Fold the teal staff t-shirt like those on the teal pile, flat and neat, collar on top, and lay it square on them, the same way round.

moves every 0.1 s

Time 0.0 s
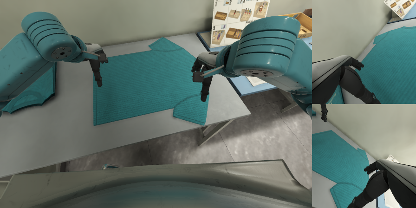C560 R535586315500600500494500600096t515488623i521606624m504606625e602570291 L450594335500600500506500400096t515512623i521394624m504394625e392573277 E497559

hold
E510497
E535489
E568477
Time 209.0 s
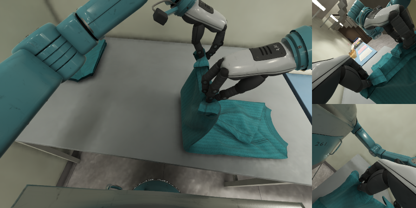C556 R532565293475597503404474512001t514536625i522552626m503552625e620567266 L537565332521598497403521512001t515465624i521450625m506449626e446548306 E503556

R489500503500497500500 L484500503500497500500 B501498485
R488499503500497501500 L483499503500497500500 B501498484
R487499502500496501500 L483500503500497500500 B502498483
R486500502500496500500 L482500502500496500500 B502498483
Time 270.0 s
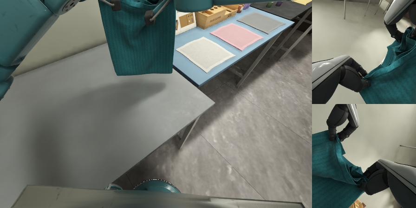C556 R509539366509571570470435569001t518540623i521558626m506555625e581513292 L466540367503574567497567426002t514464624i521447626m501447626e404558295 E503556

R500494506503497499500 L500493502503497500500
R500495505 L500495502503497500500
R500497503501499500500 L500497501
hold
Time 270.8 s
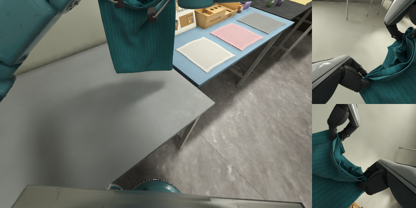C556 R509538368508569572467433567001t518540623i521558626m506555625e582514292 L466538368501572569499569428002t514464624i521447626m501447626e405557296 E503556

hold
hold
hold
hold
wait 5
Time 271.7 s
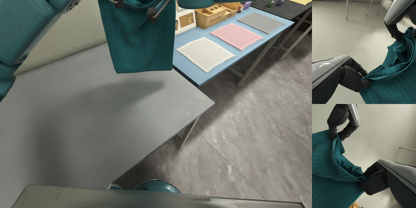C556 R509538368508569572467433567001t518540623i521558626m506555625e582514292 L466538368501572569499569428002t514464624i521447626m501447626e405557296 E503556

R499497499e502510504 L500497500e503502500
R498489498e504534510 L500489499e514511499
R499481499501500500500e501549512 L500481498e525514498
R502478500501500500500e493549508 L500478499e529511496
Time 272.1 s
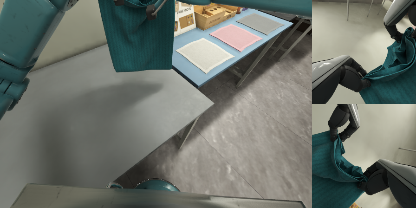C556 R508537369507569572467433567001t518540623i521558626m506555625e583529296 L466537369501572569498569428002t514464624i521447626m501447626e411564297 E503556

R502480500e486543502 L500480500e529507494
R501487502500500500500e480541499 L500487501e529509494
Re479540499 L500496502e525514495
R501502502 L500502502500500500500e515511498
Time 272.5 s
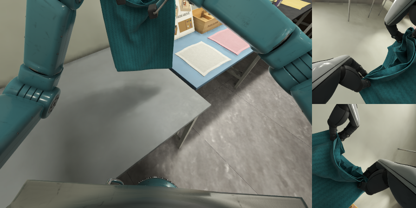C556 R509538373507569572467434567001t518540623i521558626m506555625e576553300 L466538372501572569499569428002t514464624i521447626m501447626e422575298 E503556

hold
hold
hold
hold
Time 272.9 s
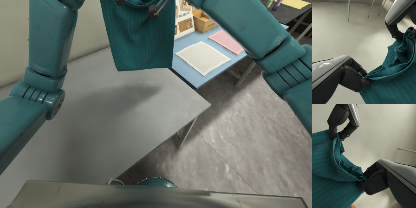C556 R509538373508569572467433567001t518540623i521558626m506555625e575555299 L466538372501572569498569428002t514464624i521447626m501447626e424576298 E503556

hold
E499499
E497486
E493462
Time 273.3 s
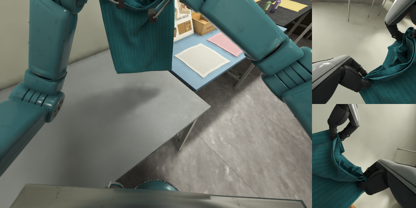C555 R508539373507569572467433567001t518540623i521558626m506555625e575555300 L465539372500572569499569428002t514464624i521447626m501447626e423576297 E503554

E490439
E489431
E491446
hold
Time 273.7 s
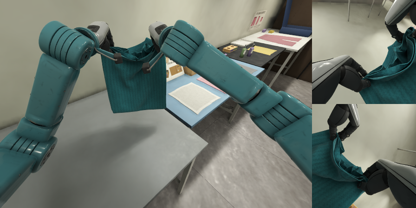C540 R502544371504569573464433565001t518540623i521558626m506555625e572560301 L459544368497572569502569428002t514464624i521447626m501447626e420582292 E500539

hold
hold
hold
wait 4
B500501503
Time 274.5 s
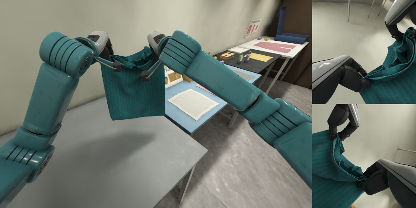C538 R501545371503569573464433565001t518540623i521558626m506555625e571561301 L458545368497572569502569428002t514464624i521447626m501447626e420582292 E500538

B499504512
B498507523
B498510533
B497513543
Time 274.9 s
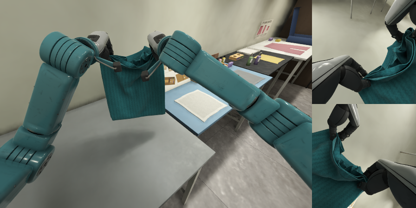C538 R501545371503569573464433565001t518540623i521558626m506555625e571561302 L458545368497572569503569428002t514464624i521447626m501447626e420582292 E500538

B496516552
B495518559
B495520565
B494522571
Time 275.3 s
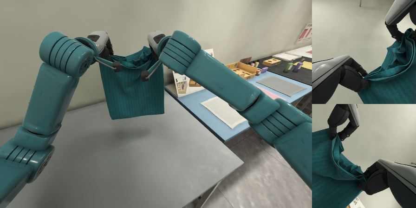C538 R501545371503569573464433565001t518540623i521558626m506555625e571561301 L458545368497572569502569428002t514464624i521447626m501447626e420582292 E500538

B493523575
B493523578
R500499499500500500500 B493523579
B494524578
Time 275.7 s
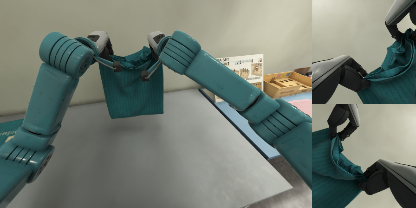C538 R501545371504569572464433565001t519540623i521558626m506555625e571561301 L458545368497572569502569428002t514464624i521448626m501447626e420582291 E500538

B494523575
B494522572
B494520568
B495518561
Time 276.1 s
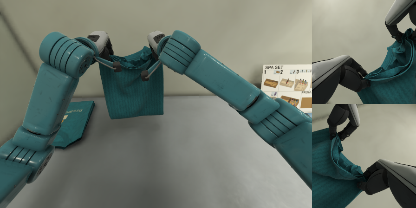C538 R501545371504569572464434565001t519540623i521558626m506555625e568561303 L458545368497572569502569428002t513464624i521448626m501447626e417582289 E500538

B496516553
B497514545
B497511536
B498508526
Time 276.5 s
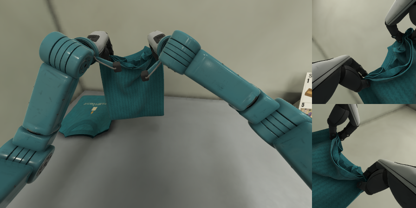C538 R501545371504569572464434565001t519540623i521558626m506555625e571561301 L458545368497572569502569428002t513464624i521448626m501447626e420582291 E500538

B499505515
R501500500 B500503505
B503510501
B506523502
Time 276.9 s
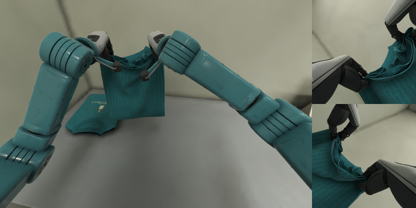C538 R501545371504569572464433565001t519540623i521558626m506555625e570561302 L458545368497572569502569428002t513464624i521448626m501447626e419582292 E500538

B510537504
B512548506
B514555507
B514556507
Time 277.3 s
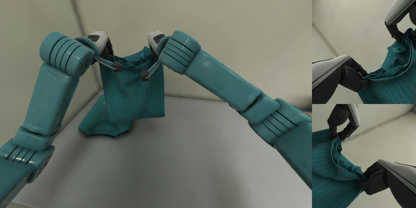C538 R501545371503569572464433565001t519540623i521558626m506555625e571561301 L458545368497572569502569428002t513464624i521448626m501447626e420582292 E500538

B514553506
B512545505
B509534504
B505521503
